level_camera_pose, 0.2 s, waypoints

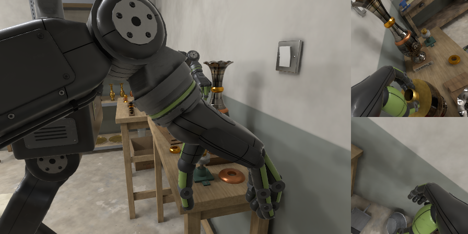R 55 185 239, 0 100 0, 100 0 7, 69, tips 15 5 125, 21 89 126, 4 89 125, -12 90 122, -27 89 109. L 112 242 1047, 0 100 0, -40 0 92, 24, tips 18 -25 124, 24 -63 125, 5 -64 124, -10 -43 56, -22 -42 51. Base. Camera 429, -1 30 96, 100 2 0
R514546310500600500600500507069t500500500i500500500m500500500r500500500l500500500 L528561512500600500460500592024t500500500i500500500m500500500r500500500l500500500 B500500500

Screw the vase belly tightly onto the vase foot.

Rl499503499 L529561512499600500419499559049t497512500i500483500m501489501r501503505l501502506 B501499500
